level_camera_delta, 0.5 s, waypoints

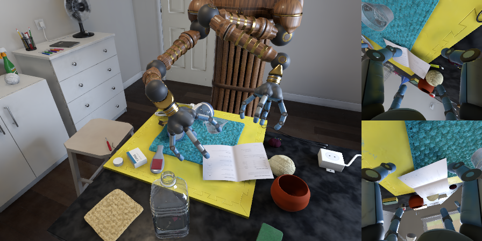R 62 590 690, 57 82 -10, 80 -52 29, 175, tips 0 -98 179, 97 0 179, 1 97 179, -97 0 179. L 351 581 832, -33 82 -47, 47 58 67, 139, tips 0 79 179, 79 0 179, 0 -79 179, -79 0 179. Camera 1468, -1 57 82, 100 3 0

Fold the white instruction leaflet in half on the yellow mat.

R500500500501500500501t500499500i500501500m500500500r500500500 L500500500500500500467t500466506i485498506m500515507r514499507
